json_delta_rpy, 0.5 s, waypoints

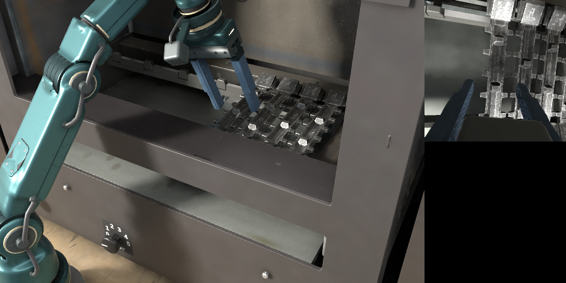R 351 88 107, 33 3 -94, 69 -69 22, 56. Camera 173 -541 489, 18 80 -57, 97 -24 -3

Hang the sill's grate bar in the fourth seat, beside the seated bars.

{"arm": {"position": {"x": -29.1, "y": -12.3, "z": 43.5}, "rotation": {"roll": 10.3, "pitch": -9.1, "yaw": -10.7}, "grip": 1.00}}
